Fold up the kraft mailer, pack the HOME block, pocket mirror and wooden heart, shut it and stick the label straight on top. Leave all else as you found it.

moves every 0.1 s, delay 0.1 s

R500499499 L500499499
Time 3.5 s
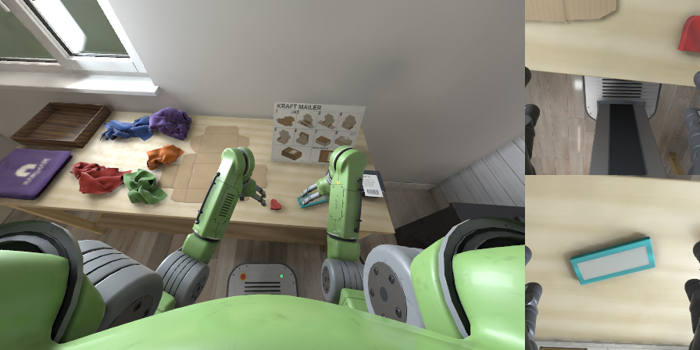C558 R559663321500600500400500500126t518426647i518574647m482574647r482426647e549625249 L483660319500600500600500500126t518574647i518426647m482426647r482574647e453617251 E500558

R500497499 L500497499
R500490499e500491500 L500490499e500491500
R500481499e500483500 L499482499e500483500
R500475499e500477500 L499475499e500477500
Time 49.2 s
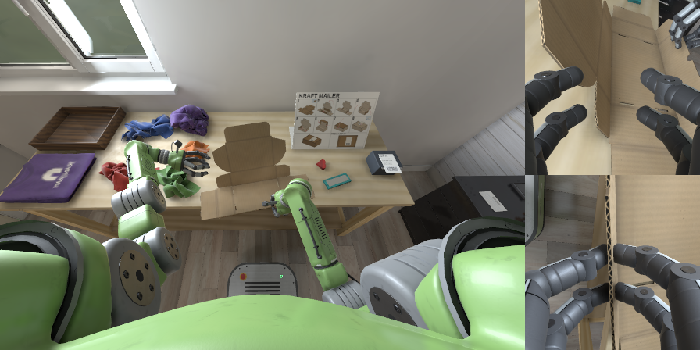C558 R516685321482596522483475595000t518494643i518506643m482507643r482494642e552633235 L437661359589545505519474405044t518529647i518469647m482470647r482529647e419610294 E500558

R503500490500507500500 L507498458511503515500i500502500
R503500490500507500500 L508499454512503517500
R502500490500508501500 L517500461510504519500
R502500490500508501500 L532503475506507520500
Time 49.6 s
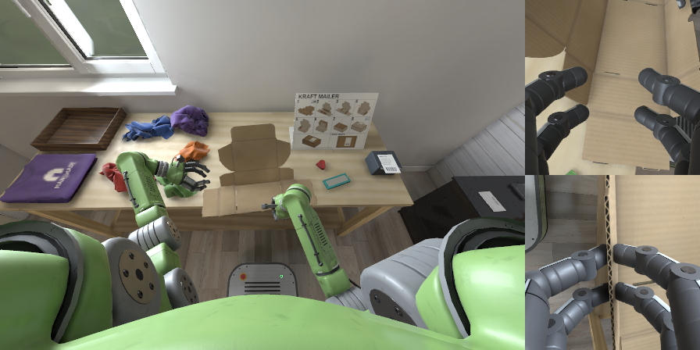C558 R516685318484596524492475596000t518494643i518506643m482506643r482494643e553634232 L439661343576564512520495402040t518528647i518472647m482471647r482528647e431620273 E500558

R502500493500506500500 L545505489501509521500
L552507498499509521500
R501500499 L554507502498509522500
L555508502497508522500
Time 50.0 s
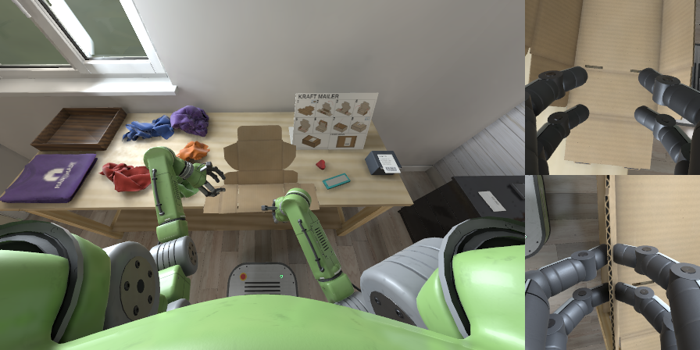C558 R517685316486596525499475597000t518494643i518506643m482506643r482494643e554633230 L457665339554584506509502400040t518528647i518472647m482471647r482528647e443624262 E500558

Re500499500 L553512501498506522500e519507506
L549520500499504523500
L546527499500502525500
L544531499500501525500
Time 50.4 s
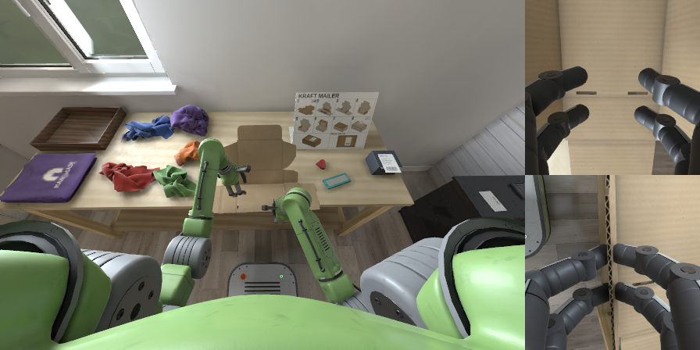C558 R517685316486596525499475597000t518494643i518506643m482506643r482494643e554632230 L478671339522598500501500400040t518528647i518472647m482471647r482528647e452625264 E500558

L532524499501500519500
L515511499501500509500
hold
hold
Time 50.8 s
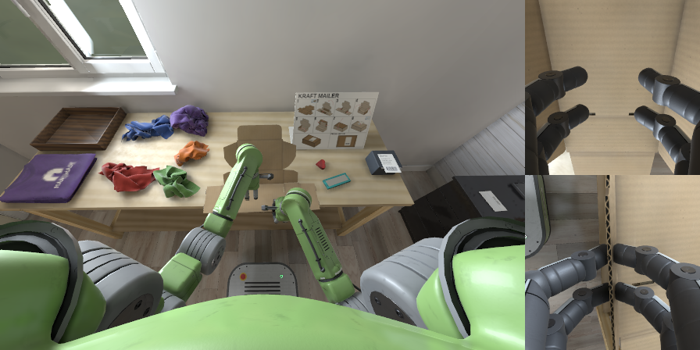C558 R516685316486596525499475597000t518494643i518506643m482506643r482494642e554632229 L488680339499600500500500400040t518528647i518472647m482471647r482528647e459626268 E500558

hold
hold
hold
L499500500
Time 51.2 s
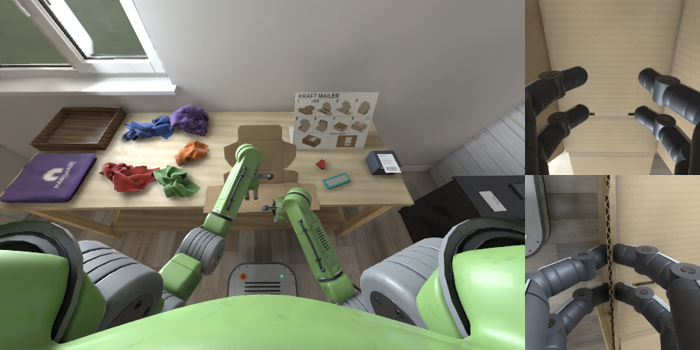C558 R517685316486596525499475597000t518494643i518506643m482506643r482494643e554632229 L488680339500600500500500400040t518528647i518472647m482471647r482528647e460627268 E500558

Rt500524484i501465474m501465473r501535474
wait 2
L500500499
R500501499e499497501 Le500499500
Re500493500 L500500499e500496500
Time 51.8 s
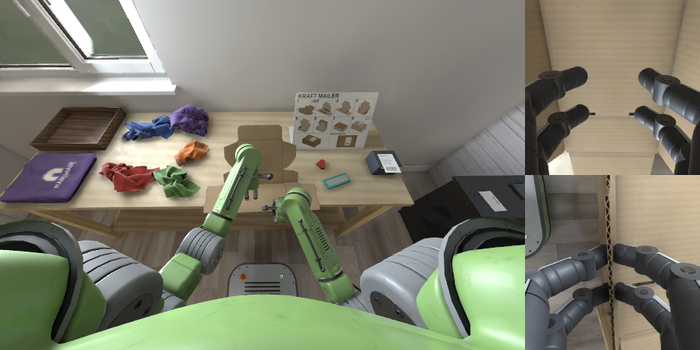C558 R517685316486596525499475597000t518494643i518506643m482506643r482494643e554632229 L487680339500600500500500400040t518528647i518472647m482471647r482528647e459627268 E500558

Re500489500 Le500492500
Re499489500 Le499491499
Re500490501 Le499492499
R500500499e499492501 Le499493499
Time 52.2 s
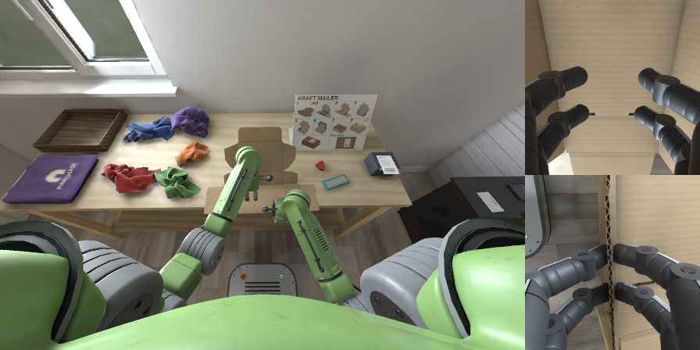C558 R517689316486596525499475597000t518494643i518506643m482506643r482494642e554632229 L488684339500600500500500400040t518528647i518472647m482471647r482528647e459628268 E500558

Re500493501 L499499500e500494500
Re500495501 L499499499e500495500
Re499496501 L500499499e499496499
hold
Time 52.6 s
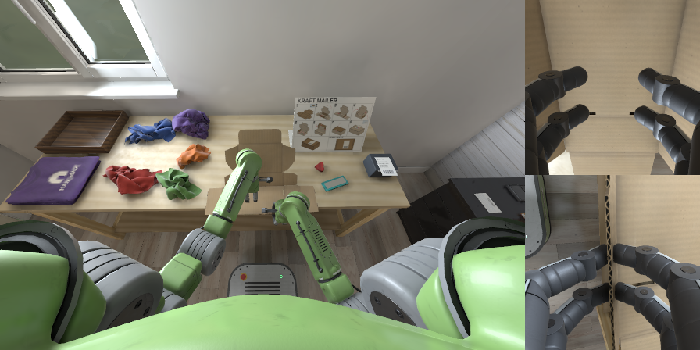C558 R517692316486596525499475597000t518494643i518506643m482506643r482494642e554632229 L487687339500600500500500400040t518528647i518472647m482471647r482528647e459628268 E500558

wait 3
Re499509502
Re499516502
hold
Re498521502
Re498521502
Re498522502
Re498522502
Re498522502
Re498523502
Re498523502
Re498523502
Re498523502
Ri501466475m501465474r501535475
hold
hold
R500500501 L500500501 B498500500
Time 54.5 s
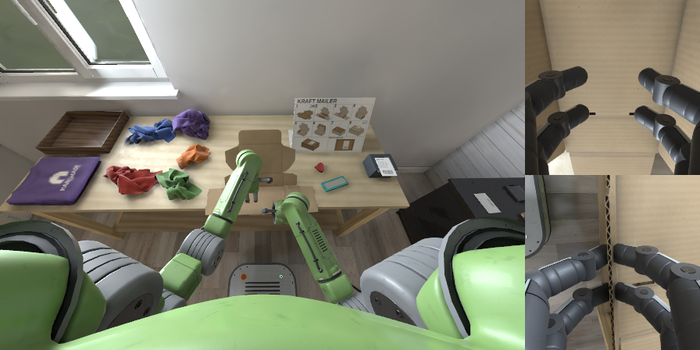C558 R517692316486596525499475597000t518494643i518506643m482506643r482494643e554632229 L487687339500600500500500400040t518528647i518472647m482471647r482528647e459628267 E500558

R500500504 L500500504 B495500500
R500500507 L500499507 B492500500
R500500510 L500498509 B490500500
R500500512 L500499511 B487500500
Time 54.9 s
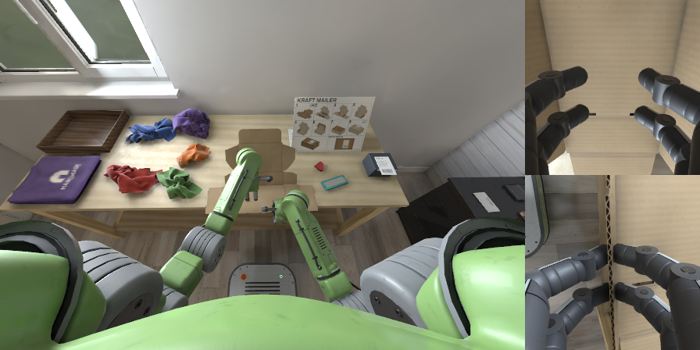C558 R517692318486596525499475597000t518494643i518506643m482506643r482494643e554632231 L487687342500600500500500400040t518528647i518472647m482471647r482528647e460628269 E500558

R499500512 L500499512 B486500500
R499500512 L500499512 B487500500
R500500511 L500499511 B489500500
R500500509 L499500508 B491500500
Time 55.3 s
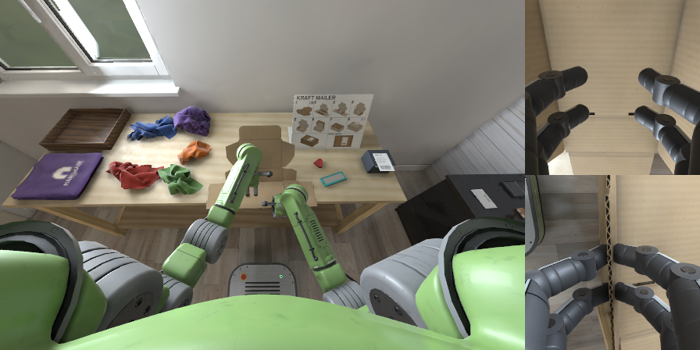C558 R517692324486596525499475597000t518494643i518506643m482506643r482494643e551633236 L487687347500600500500500400040t518528647i518472647m482471647r482528647e461627275 E500558

R500500505 L499499506 B494500500
L500500502
hold
hold
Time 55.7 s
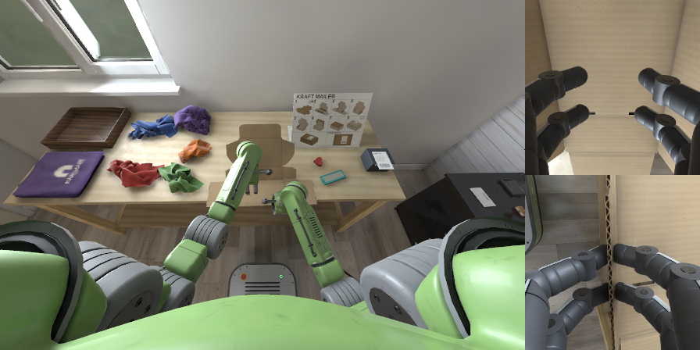C558 R517692326486596525499475597000t518494643i518506643m482506643r482494643e550633238 L487687349500600500500500400040t518528647i518472647m482471647r482528647e462626277 E500558

hold
hold
hold
R500499499501500500500t500525483i501466475m501465474r501535474e500494500 L499512499e500497501
Re500494500 L499525500500499500500e500501501
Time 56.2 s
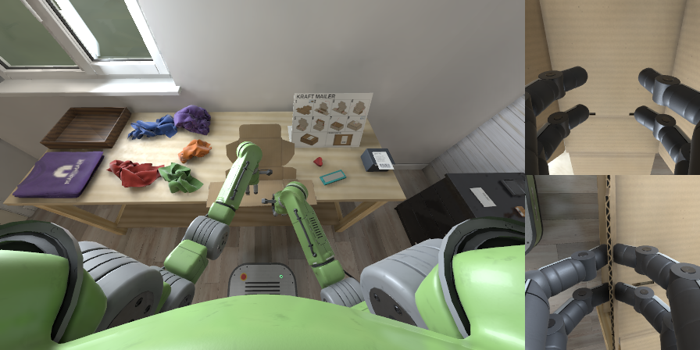C558 R517692326486596525499475597000t518494643i518506643m482506643r482494643e551633237 L487687349500600500500500400040t518528647i518472647m482471647r482528647e461626276 E500558

L499530500500498500500
L499529499
L499521499
R500499499499500500500t500519488i501473483m501472482r501528482 L499514498
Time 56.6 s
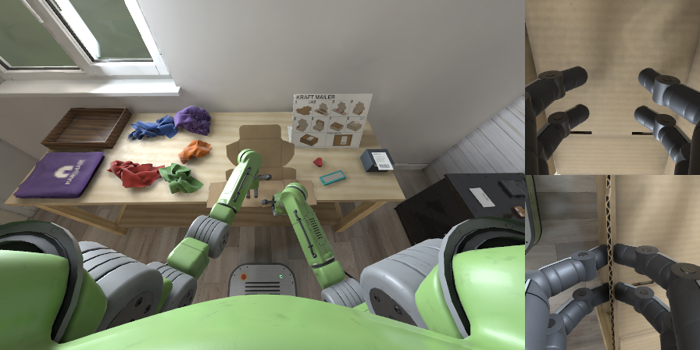C558 R517693326486596525498474597000t518494643i518506643m482506643r482494643e551633237 L487700349499600500502500400040t518528647i518472647m482471647r482528647e462628277 E500558

Rt500507496i500490495m500489495r500510495 L500510499
Rt500499500i500500501m500500501r500500501 L500510499
Rt500499500i500501500m500501500r500499500 L500510498m500499500r500499500
R500500501500500501500t500499500i500501500m500501500r500499500 Lt500499500
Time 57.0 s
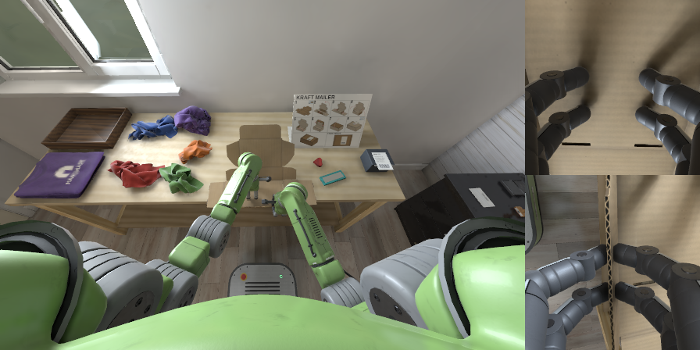C558 R517693326486596525498475597000t518492644i518507644m482508644r482493644e551633238 L487704350499600500502500400039t518529647i518473646m482473646r482529646e462629279 E500558

R505501503498498504500t500499499i500502499m500501499r500499499 Lr500498500
R511502505496496507500t500494500i500507500m500506500r500494500
R515503506495495509500t500485501i500515501m500515501r500484501 Li500498501r500498501
R515504506495495509500t500478502i500520502m500520502r500476502 Lm500498501
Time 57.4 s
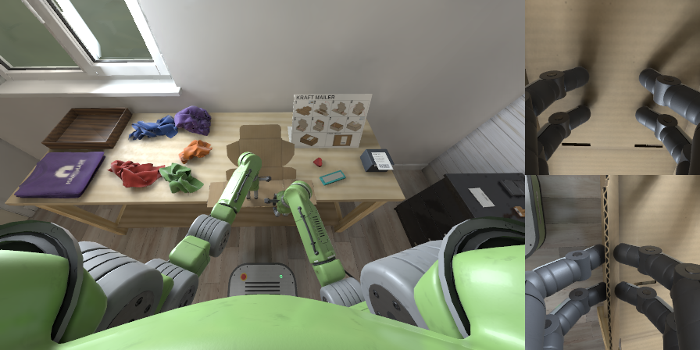C558 R519694327481596522497477597005t518489644i518510644m482510644r482490644e550633239 L487704351500600500502500400040t518529646i518473646m482473646r482529646e462629279 E500558

R515504505495495509500t500482502i500519502m500519502r500480502 Lt500498500i500497501r500497501
R514503505495495509500
R514503505494495509500i500507501m500507501r500496501
R514503505494495508500 Lm500498501r500497501
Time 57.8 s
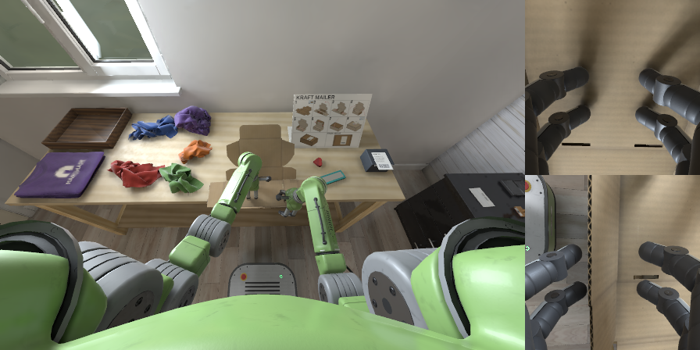C558 R525695329466593513492483598048t518467646i518531646m482531646r482467646e548633244 L487703350499600500502500400040t518529646i518473646m482473646r482529646e462629279 E500558

R515504505495495508500 Li500497501
R515504505495495509500
R514503505495495509500 Lt500498500m500497501r500496501
R514503505495495509500 Li500496501
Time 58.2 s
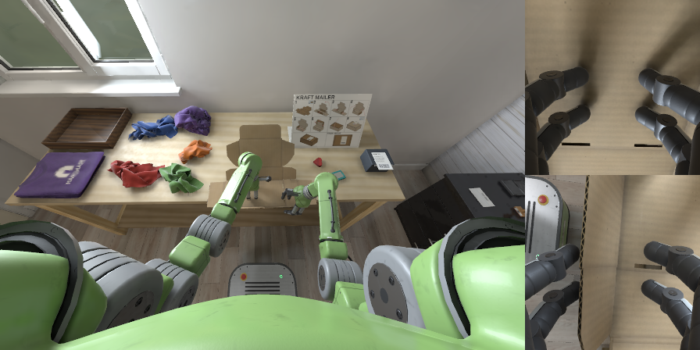C558 R531696330453588503487490599051t518466646i518534647m482534647r482466647e550633253 L487703350499600500502500400039t518528647i518473646m482473646r482529646e462629279 E500558

R514504505495495508500
R514504506495495508500 Li500496502
R514504506495495508500
R514504505495495509500
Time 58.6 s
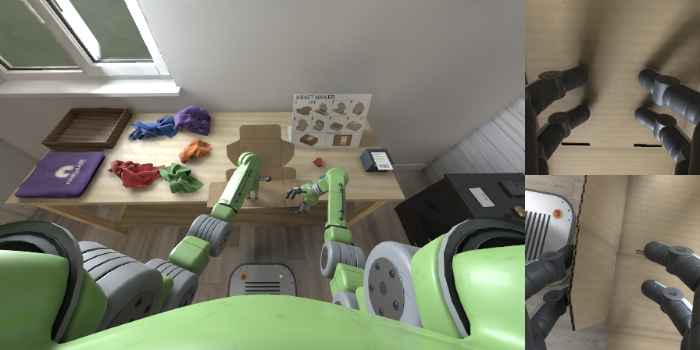C558 R536697332442581493480494598051t518466646i518534647m482534647r482466647e553632263 L487703350499600500502500400039t518528647i518472646m482472647r482528647e462629279 E500558

R514504505495495509500
R513503507495496508500
R508502515497503505500 Lt500501500
R503500523499511501500 Li500495501r500495500
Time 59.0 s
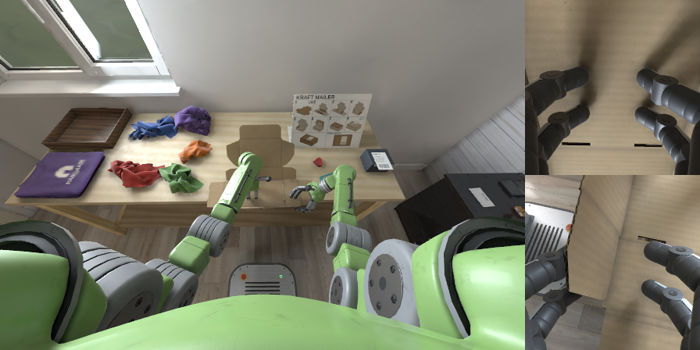C558 R542699333433572483474498597051t518466646i518534647m482534647r482466647e559629275 L487703350499600500502500400038t518527647i518473647m482472647r482529647e462629279 E500558

R497500525500515499500
R491499524500514500500 Lt500501500
R484500518500510500500t501502500
R478500511500506499500 Li500494502
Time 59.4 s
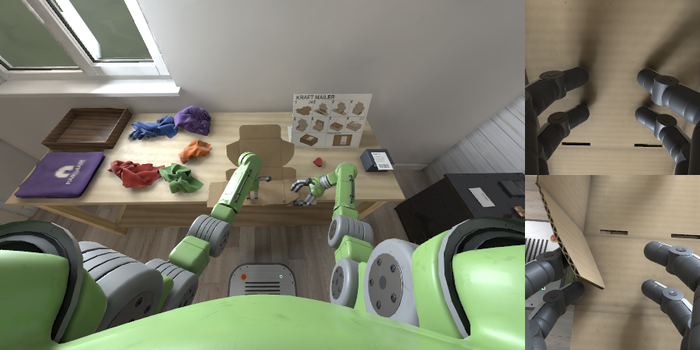C558 R541699343429571494491499600053t518465647i518534647m482534647r482466647e561629279 L487703350499600501502501400038t518527646i518473646m482472647r482529646e462629279 E500558

R473501505
R473501502 Lt500502501r500494501
R482501501t500501500
R494500500501501501500
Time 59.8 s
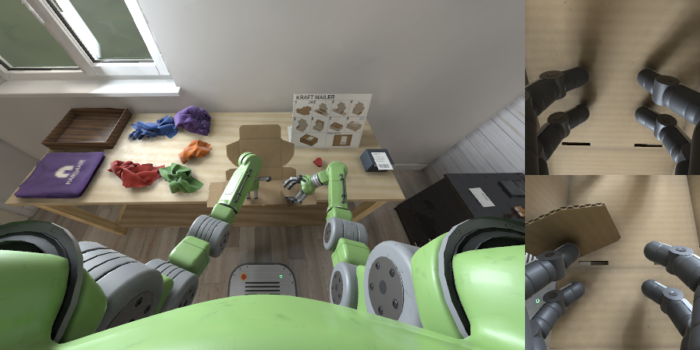C558 R531699346430571498496499600051t519466647i518534647m482534647r482466647e557630277 L487703350499600501502501400039t518527646i518473646m482472647r482529647e462629279 E500558

Lt500502500
Li500493501m500499500r500494500
hold
R499501501t500499500 Lt500499500
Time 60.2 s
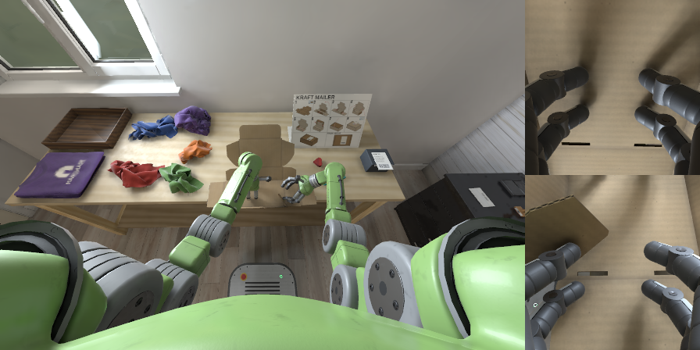C558 R530699346429571499497498600051t519467646i518534647m482534647r482466647e556630276 L487703350499600500502500400040t518529647i518473647m482471647r482529647e462629279 E500558

R493501500 Li500493502
R482501500
R493500501
R523500505 Lr500494500
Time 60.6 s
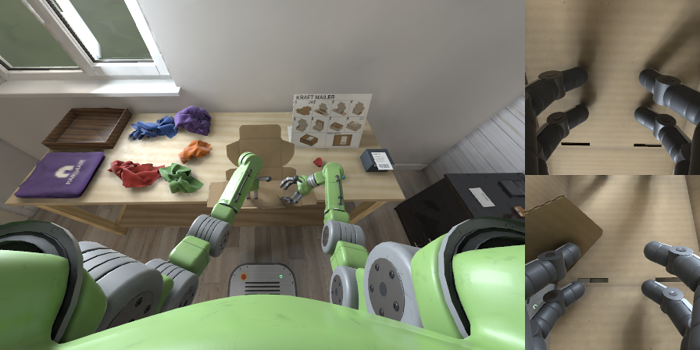C558 R526699346429571499497499600051t519467646i518534647m482534647r482466647e555631276 L487703350499600500502500400040t518529647i518472646m482471647r482528647e462629279 E500558

R547500511500501500500 Lm500500501
R553500519499502500500 Lm500501500
R548500528499504499500
R539500535500507499500 Lt500499500m500501500
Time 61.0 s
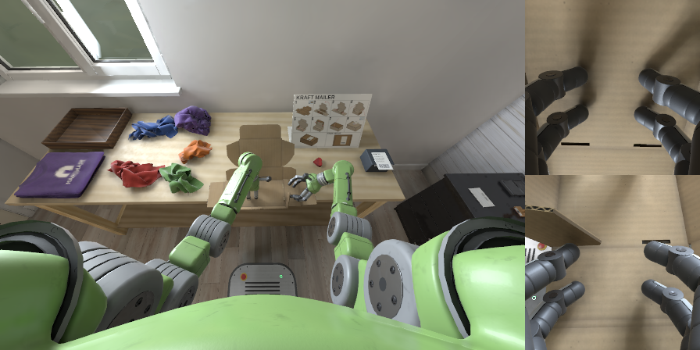C558 R541699350429570500498499600051t519466646i518534647m482534647r482466647e562628283 L487703350499600500502500400040t518529647i518472647m482471647r482528647e462629279 E500558

R524500542500513499500
R505499550500521499500
R484500544500520499500 Lm500501500
R464501526501513499500
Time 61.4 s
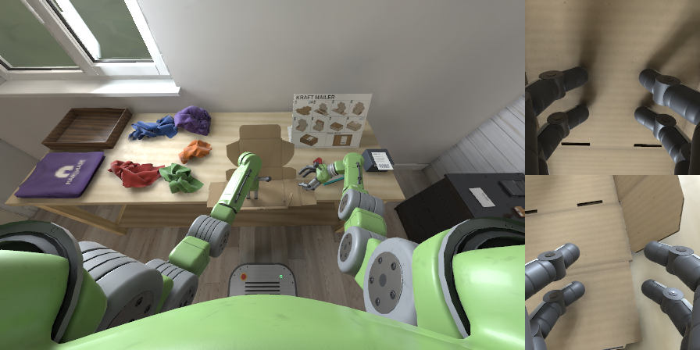C558 R552698368430570512517500599051t519466646i518534647m482534647r482466647e569621296 L487703350499600500502500400040t518529647i518472646m482471647r482528647e461629279 E500558

R463500506501504499500 Lt500498500
R480500488501496499500 Li500492502
R494501478501490500500 Lm500502501
R498502475500488500500 Lt500498499m500502500
